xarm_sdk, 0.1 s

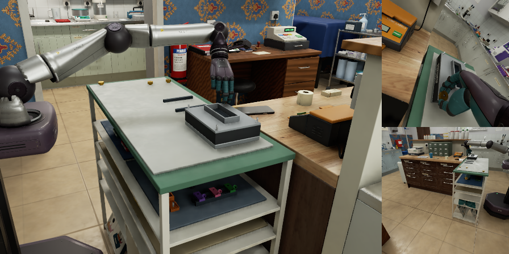R 713 -66 943, 1 -1 -100, -25 -97 0, 18, tips 15 30 124, 24 61 126, 6 63 125, -10 43 56, -22 41 51. Base. Camera 236 -1030 1294, 32 86 -40, 94 -34 2
arm.set_servo_cartesian([712.7, -66.2, 942.9, 179.7, -0.5, -14.2])
arm.set_gripper_position(155)
arm.move_thumb(14.6, 29.5, 124.0)
arm.move_index(24.1, 61.0, 125.5)
arm.move_middle(6.5, 63.1, 125.4)
arm.move_ring(-9.8, 42.8, 56.2)
arm.move_little(-21.8, 41.5, 51.2)
base.move(0.0, 0.0, 0.0)

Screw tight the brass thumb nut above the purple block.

arm.set_servo_cartesian([712.5, -64.0, 944.2, 180.1, -0.1, 0.3])
arm.set_gripper_position(147)
arm.move_thumb(14.7, 28.5, 124.0)
arm.move_index(24.1, 62.0, 125.5)
arm.move_middle(6.5, 64.1, 125.4)
arm.move_ring(-9.9, 43.1, 56.0)
arm.move_little(-21.4, 41.5, 51.2)
base.move(0.0, 0.2, 0.0)
